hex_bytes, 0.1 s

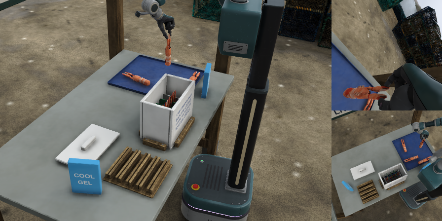R 47 817 1866, 36 92 -17, 41 1 91, 16, tips 15 26 124, 15 70 125, 6 44 63, -11 42 56, -22 42 51. Base. Camera 1063, 2 58 81, 100 -4 0

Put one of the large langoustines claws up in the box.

7BB78C75F7AD8456FFFE1800800800800800800800800800800800800800800800800800800
